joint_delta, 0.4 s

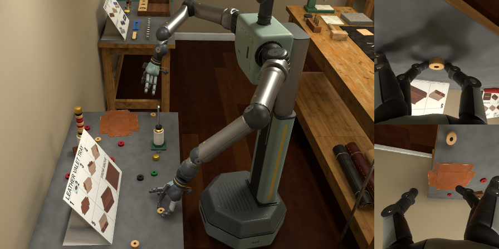R joints 92 56 -106 108 -58 -21 42, 591 -280 184, 41 4 -91, -9 100 0, 79, tips 0 -49 145, 23 102 130, 0 47 147, -23 103 129. L joints 75 59 -120 76 -19 -14 27, 622 505 18, 52 11 -85, -19 98 2, 30, tips 0 25 145, 23 -100 131, 0 -23 147, -23 -102 130. Torso joints 810. Base. Camera 799 1617 1291, -19 -79 -59, -98 21 4

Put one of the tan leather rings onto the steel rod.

R500501500501500500500501t500500500i500499501m500500500r500499500 L558540523592425468499482t500491497i500504504m500514495r500506505 B500500500
